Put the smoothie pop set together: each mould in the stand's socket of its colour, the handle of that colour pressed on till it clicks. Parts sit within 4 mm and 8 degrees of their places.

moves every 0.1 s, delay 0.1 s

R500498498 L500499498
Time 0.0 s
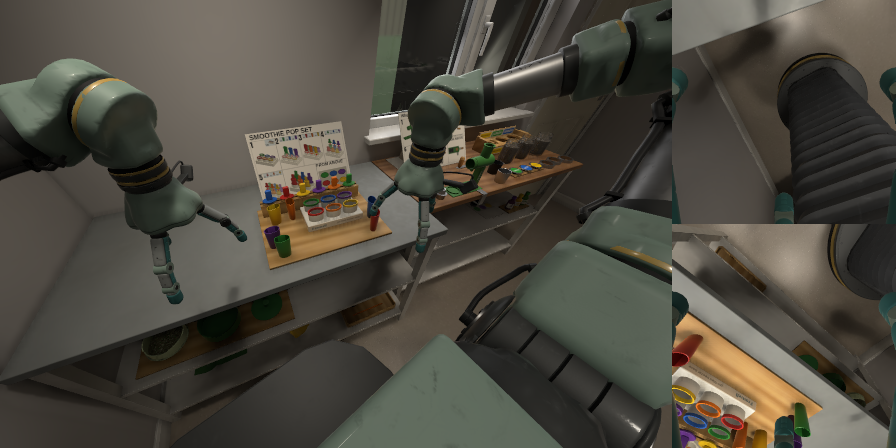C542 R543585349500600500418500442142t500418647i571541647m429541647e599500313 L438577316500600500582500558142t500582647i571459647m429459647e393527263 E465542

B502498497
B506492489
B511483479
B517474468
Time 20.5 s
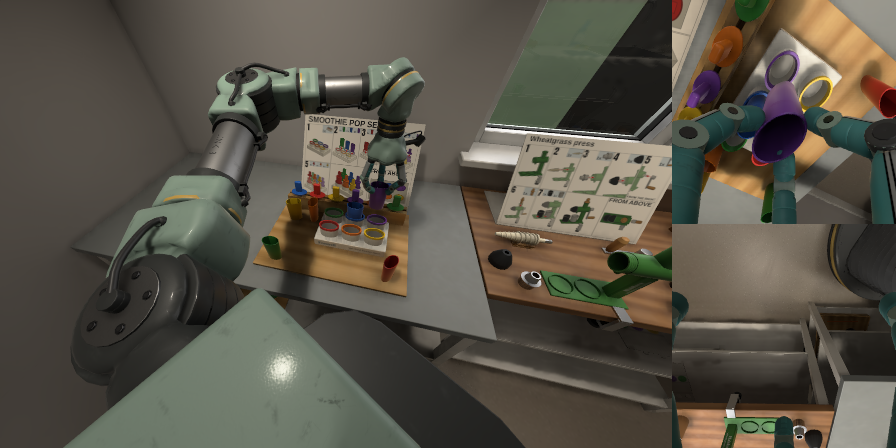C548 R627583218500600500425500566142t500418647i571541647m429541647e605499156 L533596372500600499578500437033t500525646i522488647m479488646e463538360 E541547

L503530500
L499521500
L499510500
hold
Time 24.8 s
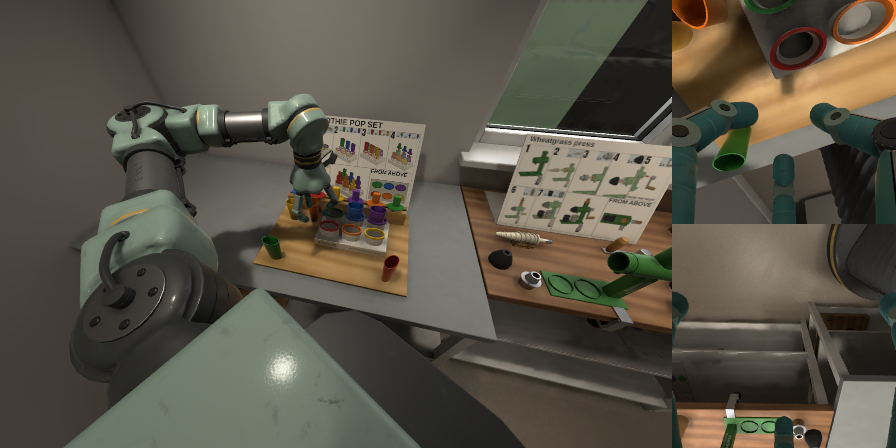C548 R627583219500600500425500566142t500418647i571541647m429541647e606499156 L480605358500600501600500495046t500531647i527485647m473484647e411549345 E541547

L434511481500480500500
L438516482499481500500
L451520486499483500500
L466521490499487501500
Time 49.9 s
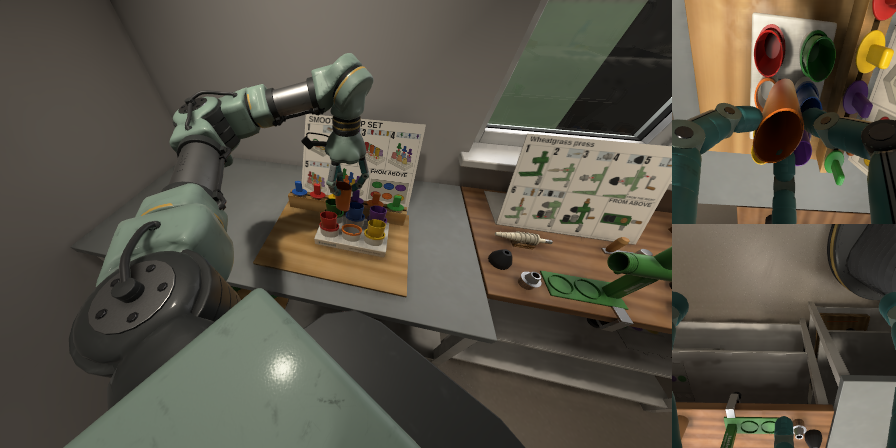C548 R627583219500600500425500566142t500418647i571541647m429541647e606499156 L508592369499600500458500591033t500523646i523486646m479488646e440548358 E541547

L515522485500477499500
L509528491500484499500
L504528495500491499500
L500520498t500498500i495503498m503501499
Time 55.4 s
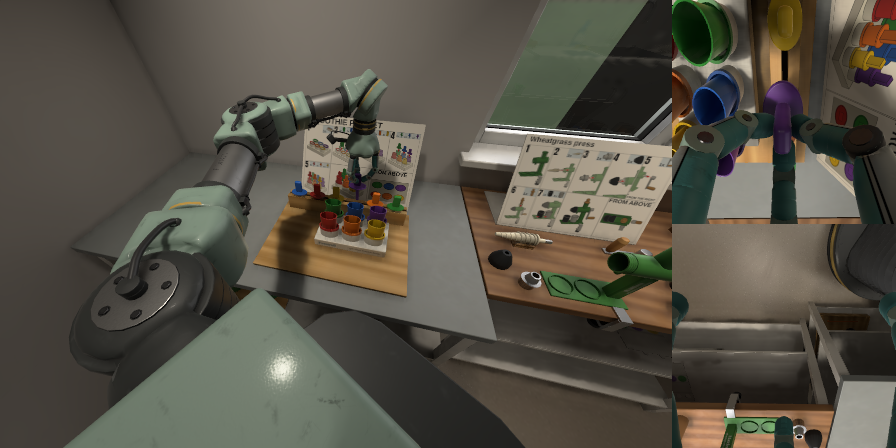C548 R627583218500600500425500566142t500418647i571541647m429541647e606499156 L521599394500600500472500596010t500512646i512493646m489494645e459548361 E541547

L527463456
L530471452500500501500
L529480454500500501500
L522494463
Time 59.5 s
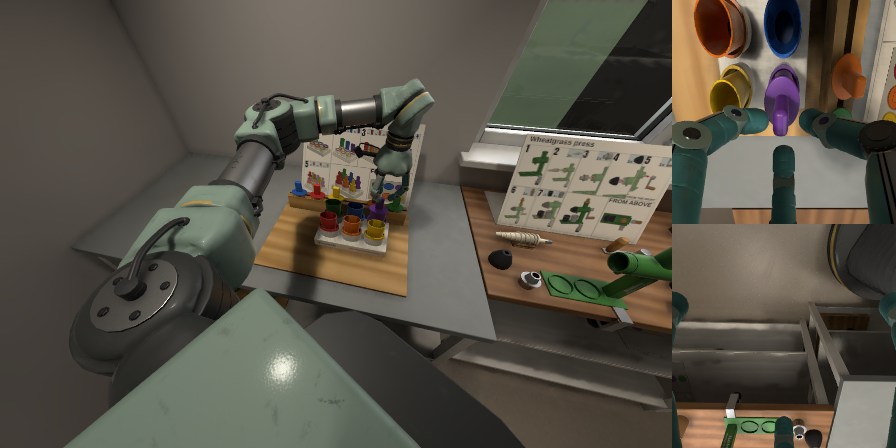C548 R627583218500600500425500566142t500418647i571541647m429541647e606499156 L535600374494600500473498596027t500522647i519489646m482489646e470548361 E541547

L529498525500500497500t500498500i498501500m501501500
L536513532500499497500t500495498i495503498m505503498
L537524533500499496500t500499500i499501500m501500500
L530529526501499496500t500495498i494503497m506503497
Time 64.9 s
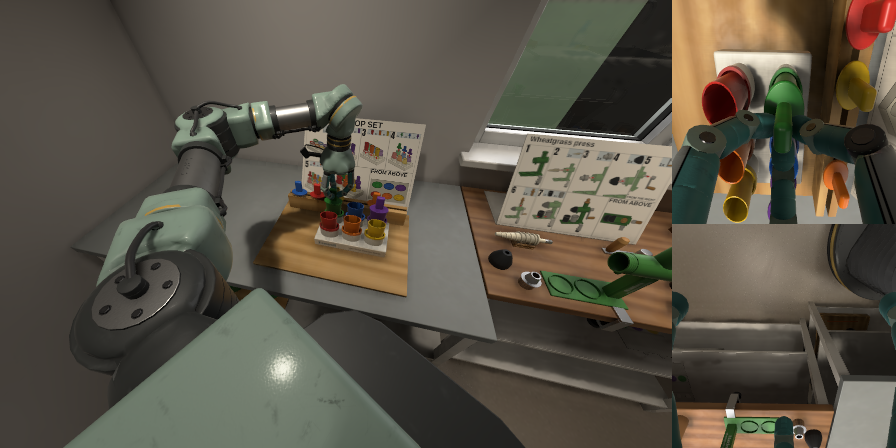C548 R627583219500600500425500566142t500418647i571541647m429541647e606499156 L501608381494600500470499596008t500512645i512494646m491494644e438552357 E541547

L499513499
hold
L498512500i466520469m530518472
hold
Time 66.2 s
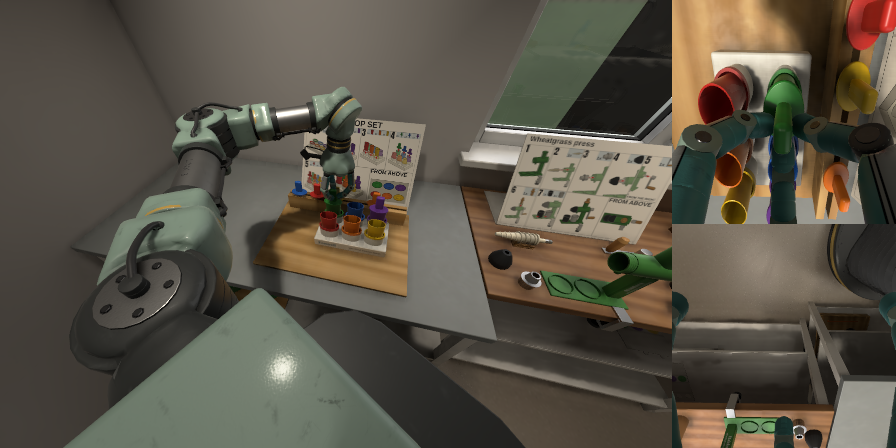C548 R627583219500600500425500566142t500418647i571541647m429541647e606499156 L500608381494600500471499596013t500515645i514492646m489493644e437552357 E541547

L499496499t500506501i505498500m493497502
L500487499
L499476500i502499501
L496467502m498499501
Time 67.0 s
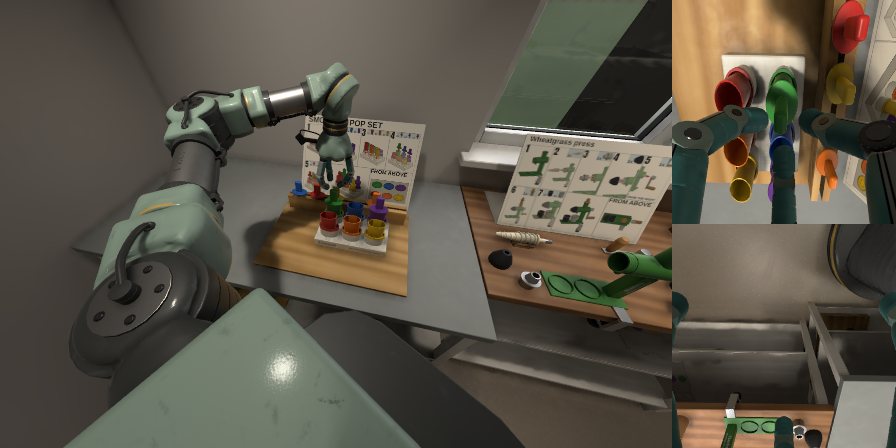C548 R627583219500600500425500566142t500418647i571541647m429541647e606499156 L496596384495600500470499596027t500521646i519489647m481489646e434546356 E541547

L457503536500501498500t500499500i499500500m501500500
L454511538501501498500t500494498i492505497m508504497
L455516538t500501501i501499501m499499501
L457522536501500498500m498499501
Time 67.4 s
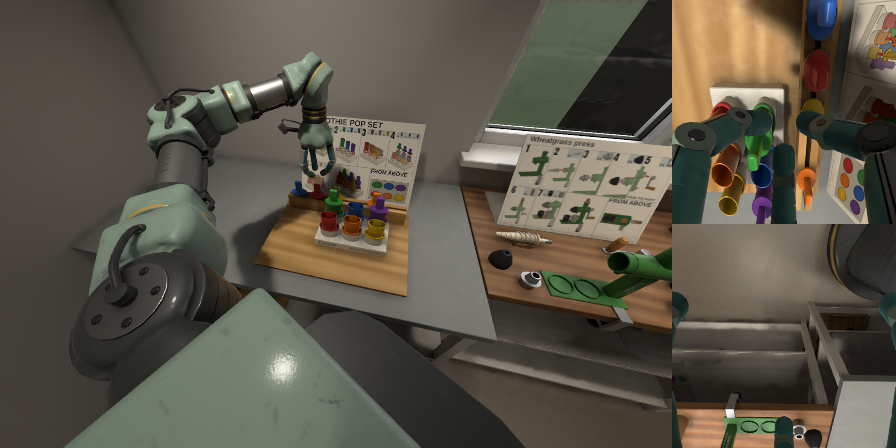C548 R627583219500600500425500566142t500418647i571541647m429541647e606499156 L485596395497600499471500596021t500519646i516491646m485491646e430546354 E541547

L462527532
L471529524
L482528514501501499500i501500500
L491519506
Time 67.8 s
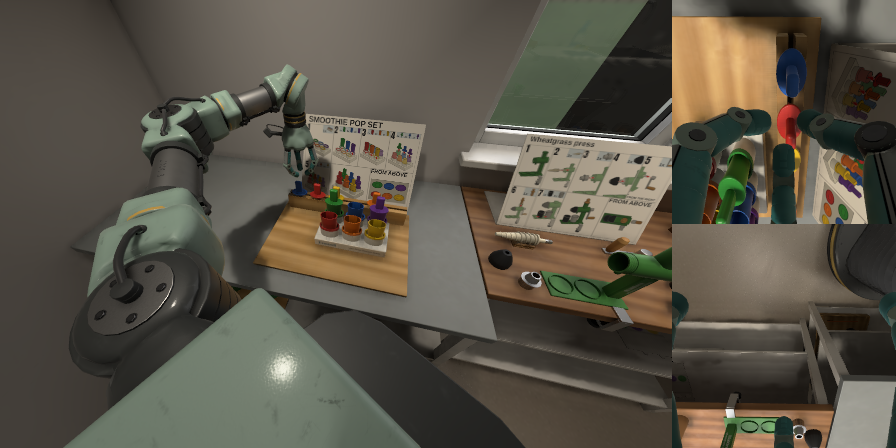C548 R627583219500600500425500566142t500418647i571541647m429541647e606499156 L472605406499600499471500596023t500520647i517490647m483490646e427550353 E541547

hold
L499501500
hold
hold
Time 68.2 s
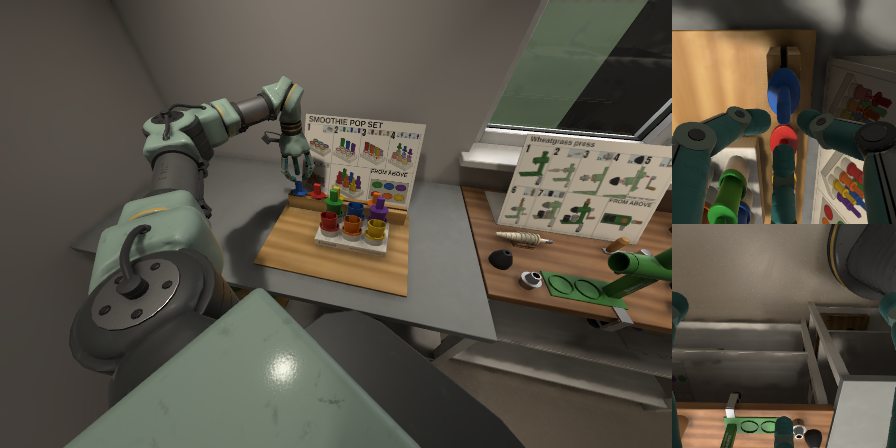C548 R627583219500600500425500566142t500418647i571541647m429541647e606499156 L469610408500600500472500596024t500520647i517490647m483490646e426552353 E541547

L499507500
L498515501
L498522501
L499522500t500495500i496502500m503502500
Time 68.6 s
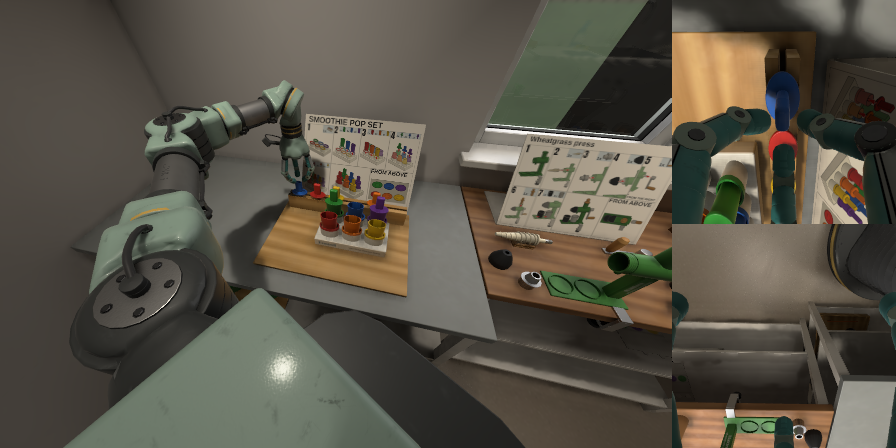C548 R627583219500600500425500566142t500418647i571541647m429541647e606499156 L469614409500600500472500596024t500520647i517490647m483490646e426554353 E541547

L500518499t500494500m504502500
L500512498t500494500i495503500m504503500
L500506498t500494500i495503500m504503500
L500500498t500499500i499500500m504503500
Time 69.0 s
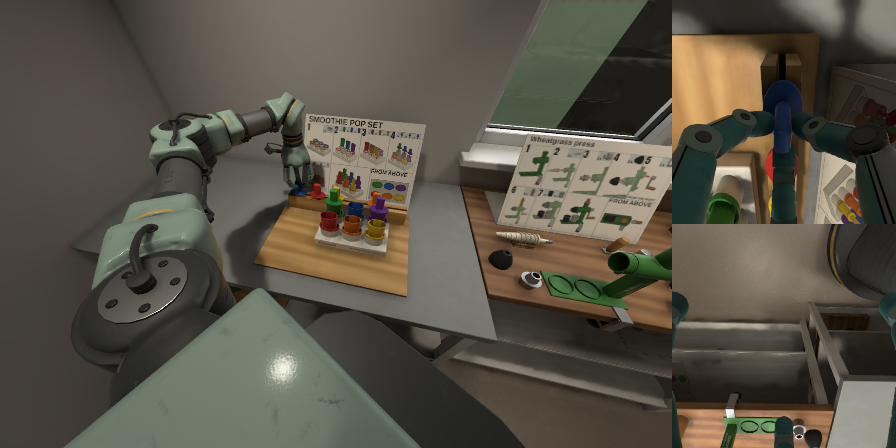C548 R627583219500600500425500566142t500418647i571541647m429541647e606499156 L469619409500600500472500596015t500514647i514492647m486492647e426555353 E541547

L499488499t500497498i496502498m503502498
L499474499t500492496i490506494m509505495
L500457499t500489494i487508492m511506493
L502446497t500490495m510505494
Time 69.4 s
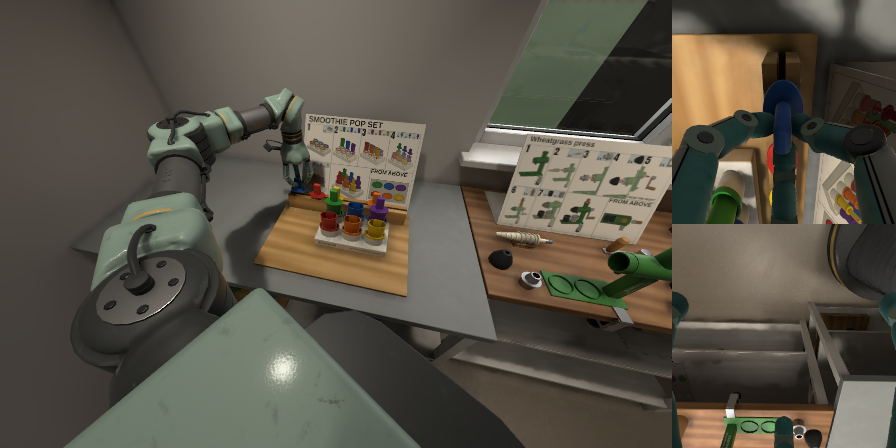C548 R627583219500600500425500566142t500418647i571541647m429541647e606499156 L469613409500600500472500596011t500512646i512492646m488494646e426553353 E541547

L510443492
L520445485i488509493m510505495
L532452478t500490495i486510492m512506494
L541458472500500501500
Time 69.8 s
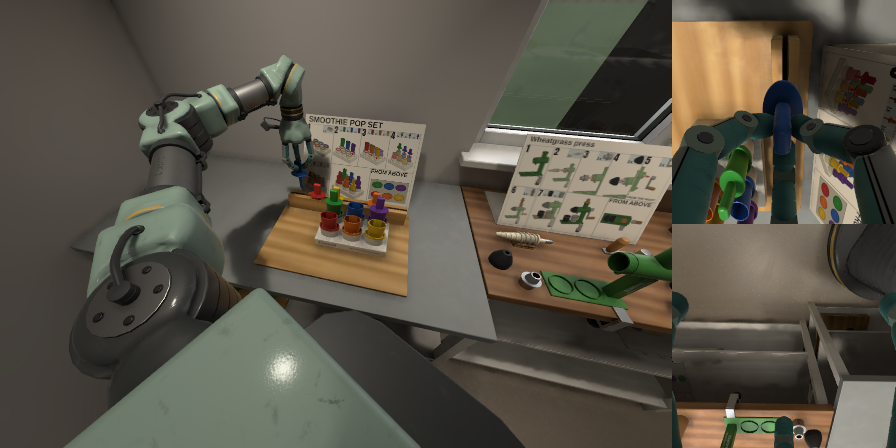C548 R627583219500600500425500566142t500418647i571541647m429541647e606499156 L475595405500600501472499596010t500512646i512492646m489494646e428546353 E541547

L547465468
L550470465i487510492
L551473464
L552475464
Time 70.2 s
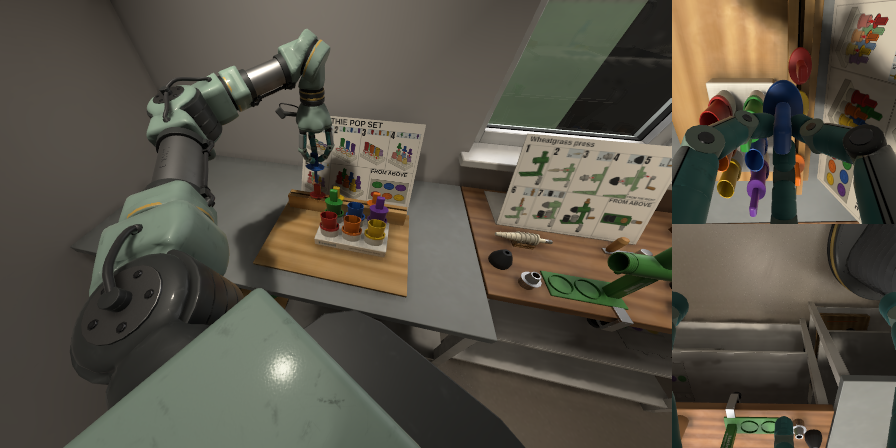C548 R627583219500600500425500566142t500418647i571541647m429541647e606499156 L491585395499600501472499596010t500512646i512493646m489494646e434541356 E541547

L552478464500500501500
L552482464
L549489466
L544497469
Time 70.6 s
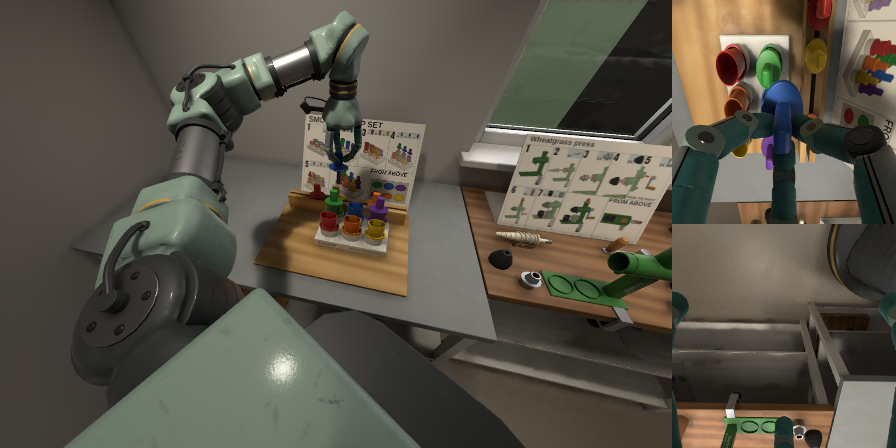C548 R627583219500600500425500566142t500418647i571541647m429541647e606499156 L508578383498600501472498596010t500512646i512493646m489494646e446538358 E541547

L531511477
L518523486
L507531493
L502532497
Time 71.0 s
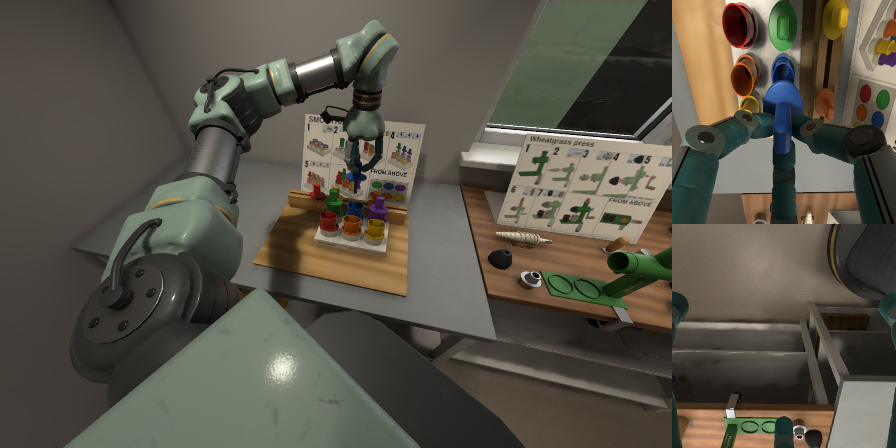C548 R627583219500600500425500566142t500418647i571541647m429541647e606499156 L517583377497600501472498596010t500512646i512493646m489494646e451540360 E541547

L500522499
hold
L499502499
hold
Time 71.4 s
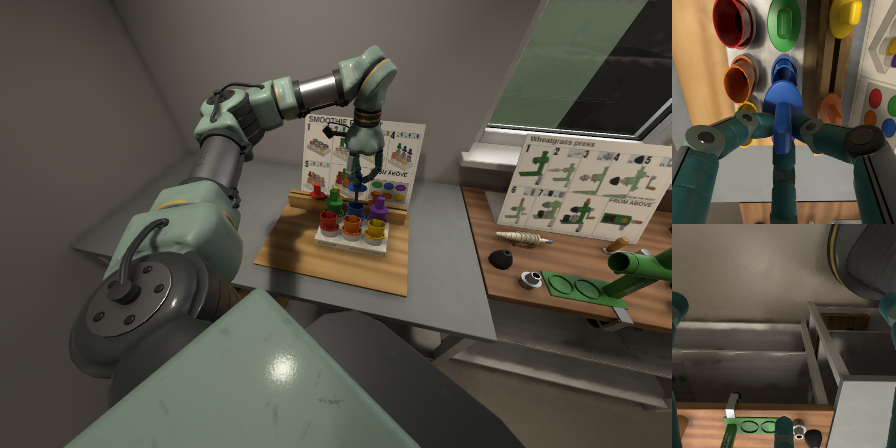C548 R627583218500600500425500566142t500418647i571541647m429541647e606499156 L517590377498600501472499596010t500512646i512493646m489494646e451545360 E541547

Li487511492m511505494
hold
L499504500500499500500t500483490i479515484m519510487
L500512501499498501500t500475484i469520474m528516477
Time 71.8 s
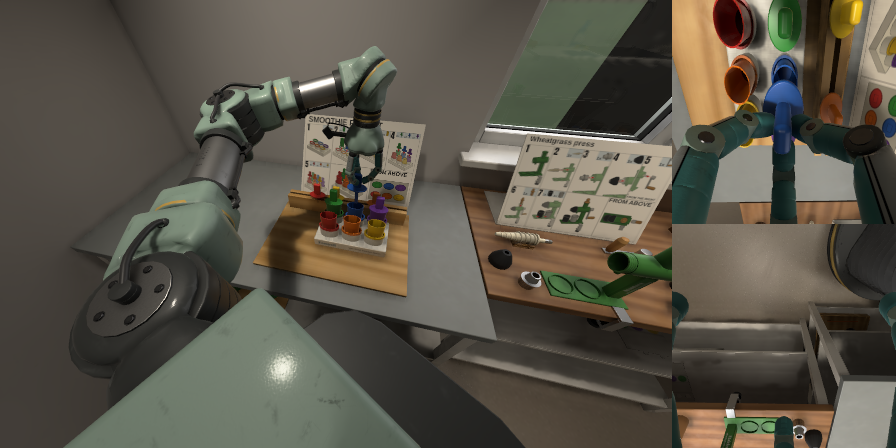C548 R627583219500600500425500566142t500418647i571541647m429541647e606499156 L517591377498600501472499596010t500512646i512493646m490494645e451546360 E541547

L500522501499497501500t500474483i468521472m529516476
L500530500
L499532499
L499529499
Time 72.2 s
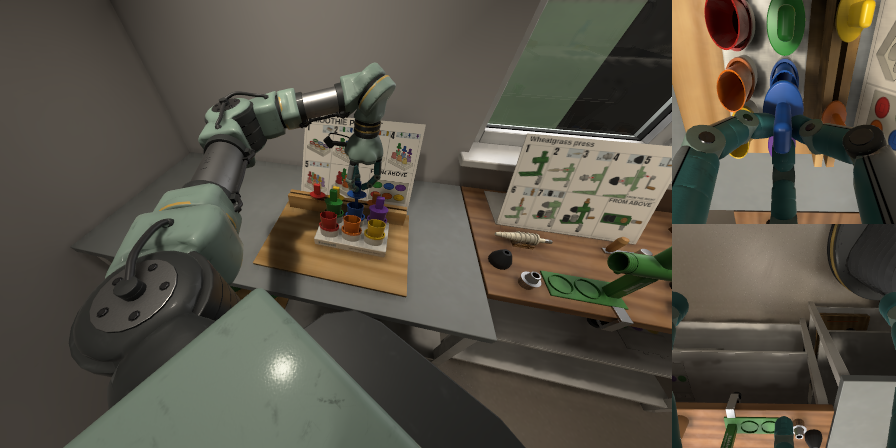C548 R627583219500600500425500566142t500418647i571541647m429541647e606499156 L517600377497600500469499595008t500511646i512493646m491494644e451551360 E541547

L499523499
L499517499
L499513499
L499511499
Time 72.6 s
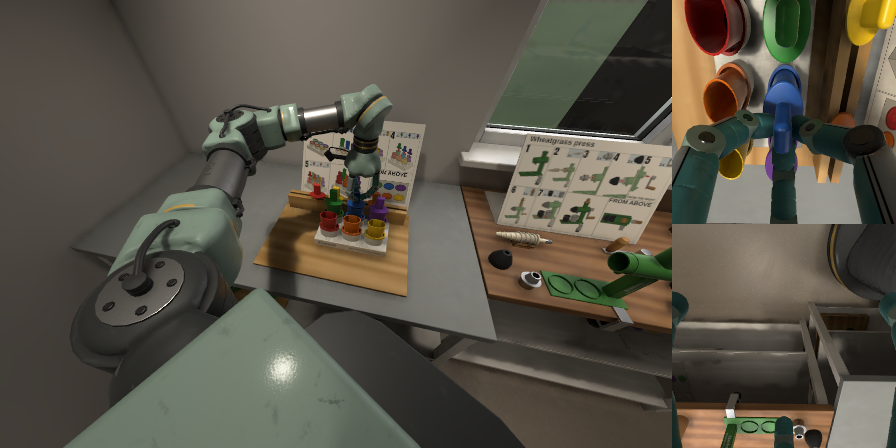C548 R627583218500600500425500566142t500418647i571541647m429541647e606499156 L517607377497600500469499595008t500511646i512493646m491494644e451555360 E541547

L499510499
L499511499t501473482i467522470m529516476
L499513500t501472481i466523468m530517474
Lt501472481
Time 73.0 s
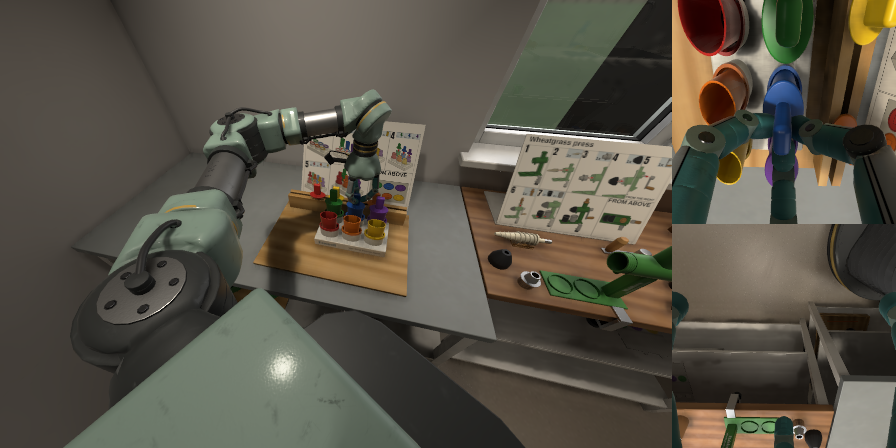C548 R627583219500600500425500566142t500418647i571541647m429541647e606499157 L518608378497600500469499595008t500511645i512493646m491494644e451556361 E541547

Li465520470m531518472
hold
hold
L497511499
L497510499t500479487i472517479m524515481
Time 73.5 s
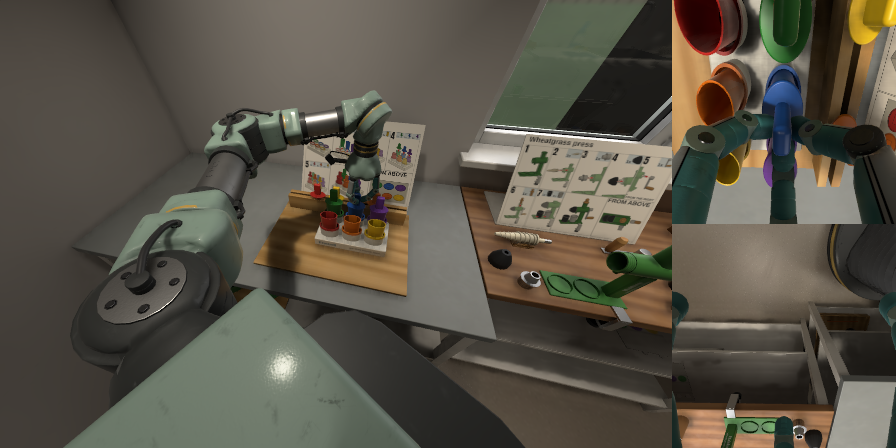C548 R627583219500600500425500566142t500418647i571541647m429541647e606499157 L518608378497600500469499595007t500511645i511493645m491494644e452556361 E541547

L496505499t500492496i490506495m509506495
L496500500t500501500i501500500m499500500
L496499500t500502500i501499500m498499500
L497498500t500503500i502499500m497498500
Lt500503499i503499499m497498500
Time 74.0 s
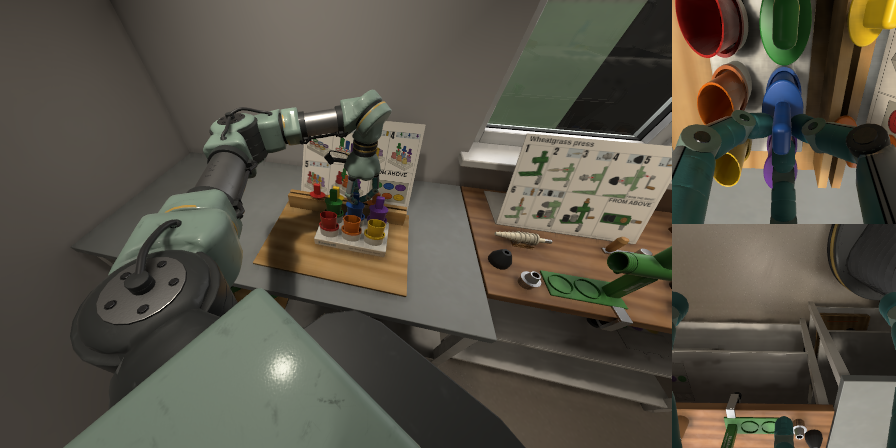C548 R627583219500600500425500566142t500418647i571541647m429541647e606499156 L517608377497600500469499595013t500514645i514491646m489493644e451556360 E541547

Lt500507500i506498500m494497501
Lt500507501m494497502
L499495499i503499501
L499485499m497498502
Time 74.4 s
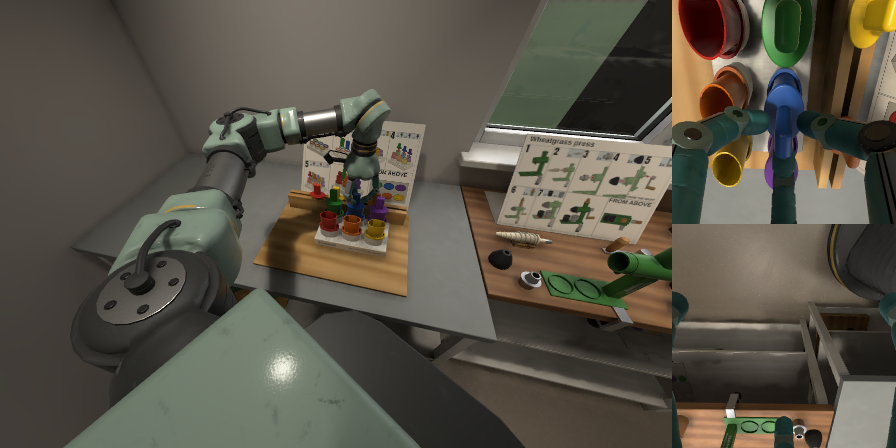C548 R627583218500600500425500566142t500418647i571541647m429541647e606499156 L517608377497600500469499595025t500521646i518489646m484490645e451555360 E541547

L499474501m498499501
L496468506
L491472513
L482484526500501499500
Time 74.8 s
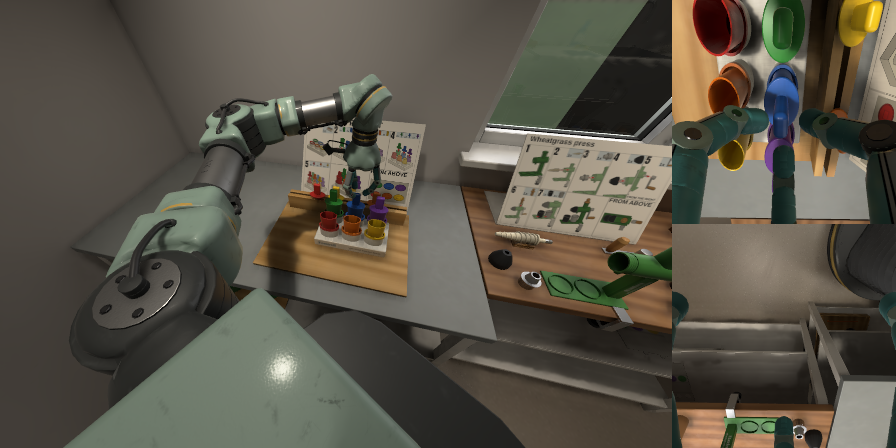C548 R627583218500600500425500566142t500418647i571541647m429541647e606499156 L516599379497600500469499595027t500522646i519489646m481489647e450550360 E541547

L473498538
L468513547500502498500t500495498i494504497m507504497
L467523548t500498500i498501500m501501500
L473529539t500494498i492505496m508505496
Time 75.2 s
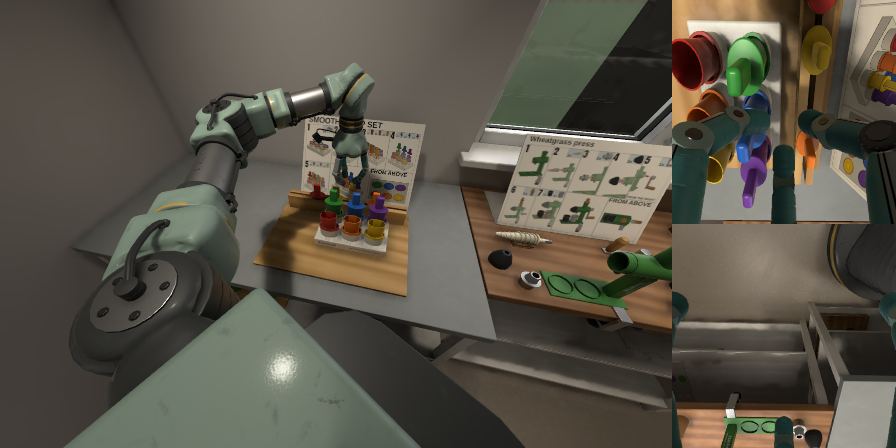C548 R627583219500600500425500566142t500418647i571541647m429541647e606499156 L508600391499600499471500596022t500519645i516491645m484491645e447549360 E541547

L482529526501501499500t500501501i502499501m498499501
L490521513
hold
hold
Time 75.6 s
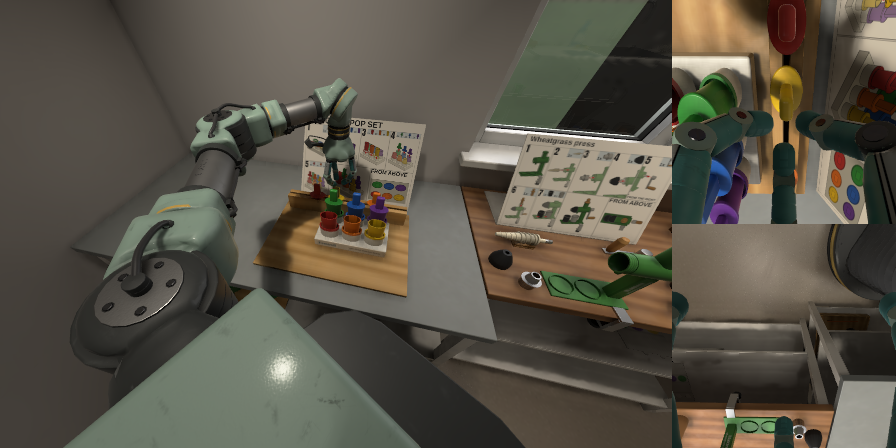C548 R627583218500600500425500566142t500418647i571541647m429541647e606499156 L503609400499600499472500596022t500519646i516491646m484491646e446554359 E541547

hold
Li500500501
hold
L499504500
L499512501
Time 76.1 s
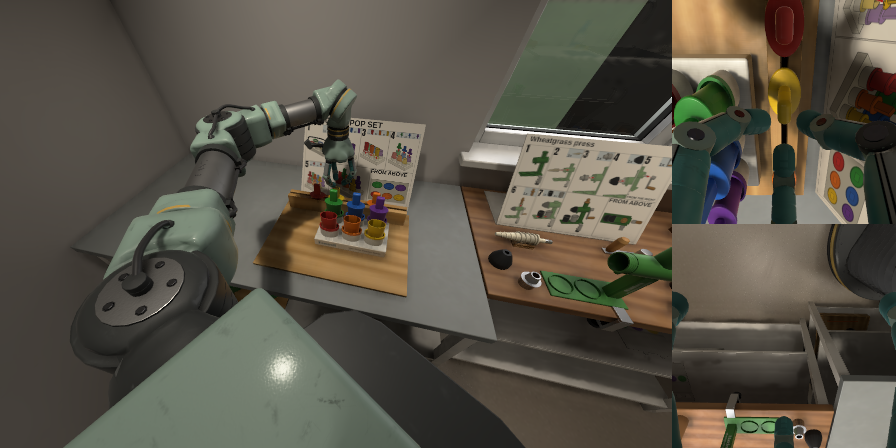C548 R627583218500600500425500566142t500418647i571541647m429541647e606499156 L502610400500600500472500596024t500520646i517490647m483490646e445554359 E541547

L498519501
L499522501
L499520500t500496501i495503500m504502501
L499516499
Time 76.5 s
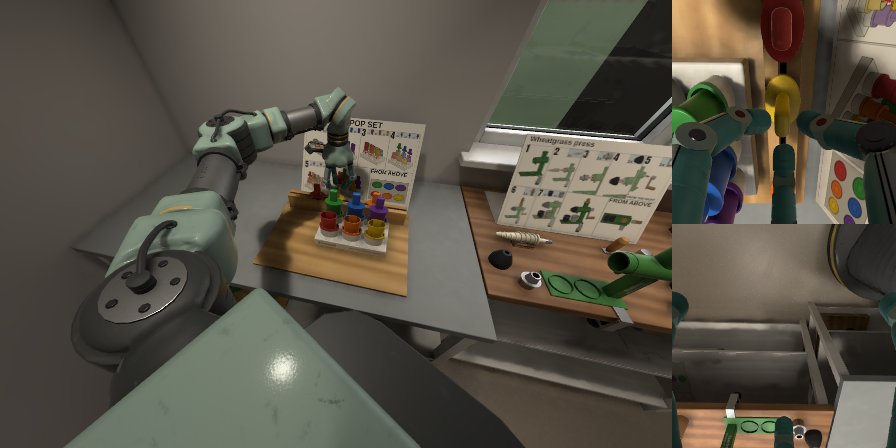C548 R627583218500600500425500566142t500418647i571541647m429541647e606499156 L502616401499600500472500596023t500520646i517490647m483490646e446558359 E541547

L499510499t500495500i495503500m504503500
Lt500494499i495503499m505503499
L499493499t500499499i498501499m502501499
L499480499t500495497i493504496m507504496
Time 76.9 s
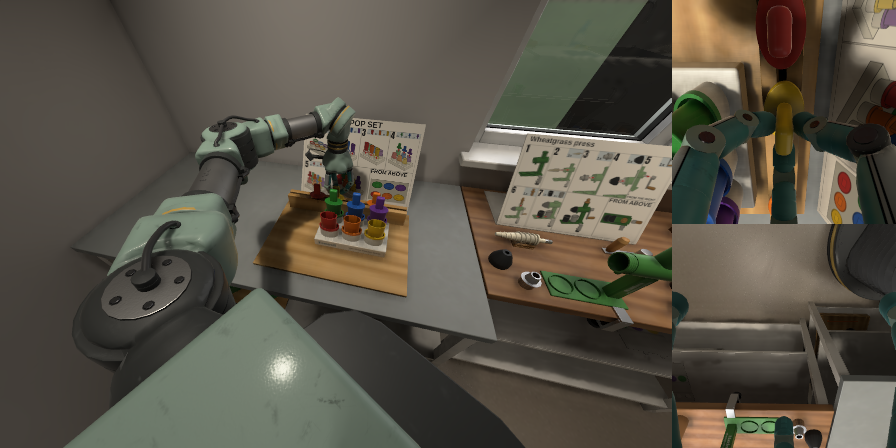C548 R627583218500600500425500566142t500418647i571541647m429541647e606499156 L502620401500600500472500596014t500515647i513493647m487492647e445559359 E541547

L500462499t500490495i487508492m513508492
L500445499t500486493i483510489m517510490
L501435496t500487494m516509491
L504430492m515508491
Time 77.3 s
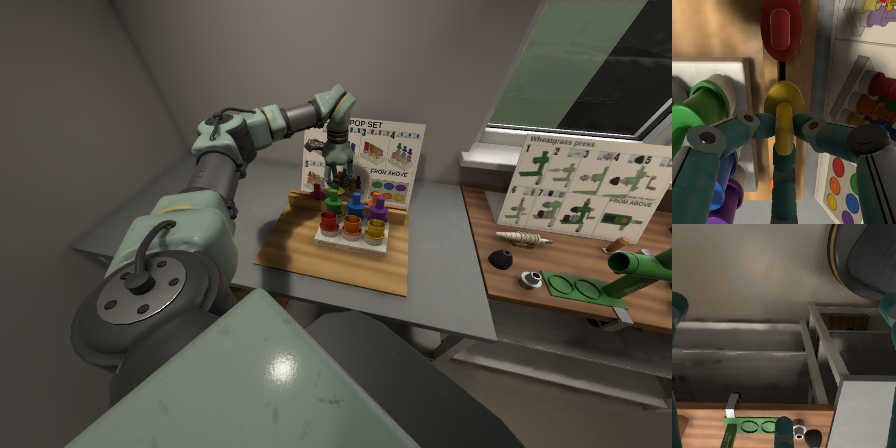C548 R627583218500600500425500566142t500418647i571541647m429541647e606499156 L502610401500600500472500596011t500514646i511493646m489494646e445554359 E541547

L510432484
L517437474
L524448464500500501500
L530460454
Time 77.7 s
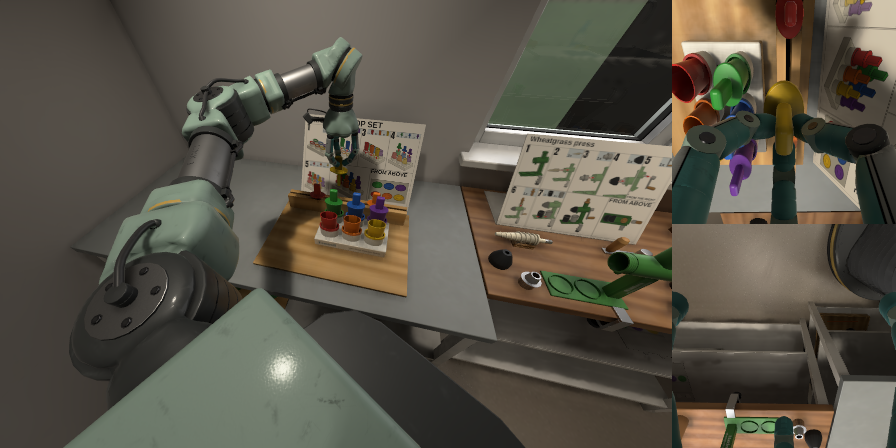C548 R627583218500600500425500566142t500418647i571541647m429541647e606499156 L506585395500600500472500596010t500513646i511493646m489494646e448540359 E541547

L534474447500500501500
L537486443
L538497441
L539504441
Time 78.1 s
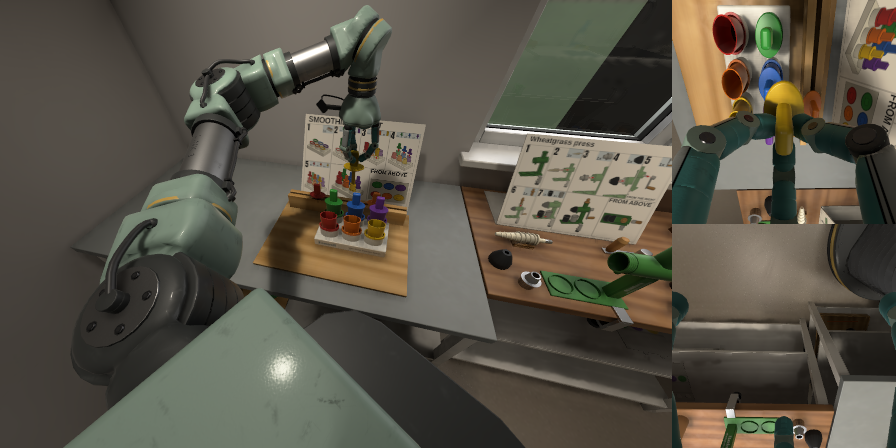C548 R627583219500600500425500566142t500418647i571541647m429541647e606499156 L518577378499600501472499596010t500513646i511493646m489494646e454537359 E541547

L535513446500500501500e533516504
L529520455
L520528469
L510532483i485511490
